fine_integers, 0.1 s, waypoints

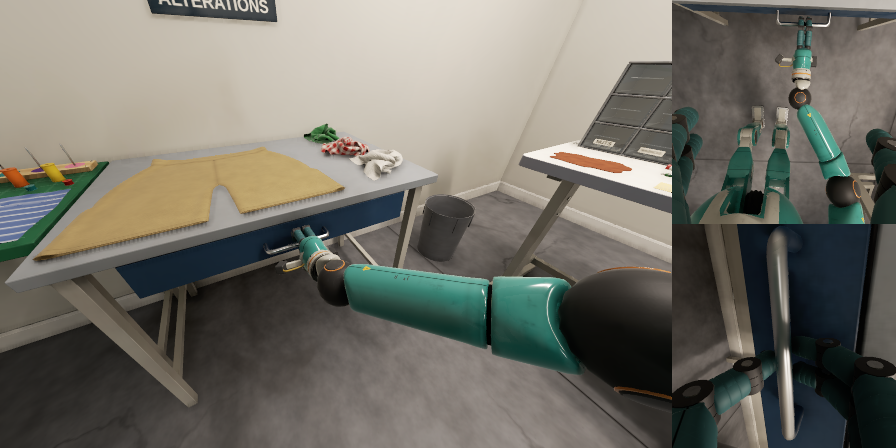R 620 -147 679, 94 0 -35, 35 0 94, 8, tips 0 -12 144, 12 13 145, -12 13 145. L 474 -94 1136, 0 0 -100, 0 -100 0, 126, tips 0 75 145, 12 -74 147, -12 -74 147. Base. Head -26 35. Camera 187 -38 1050, 73 -35 -58, -43 -90 0
61998,-14723,67882,14689,14716,10138,775,0,-1224,14354,1152,1253,14497,-1151,1269,14503,47356,-9364,113562,-31408,-18,-19,12610,0,7514,14545,1151,-7404,14655,-1152,-7404,14655,0,0,0,-4495,6192

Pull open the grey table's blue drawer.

62192,-14680,67862,14716,14715,10132,1644,0,-1745,14646,1151,1538,14692,-1152,1559,14700,47339,-9354,113604,-31415,-10,12,12610,0,7514,14544,1151,-7404,14655,-1152,-7404,14655,24,2,0,-4495,6017
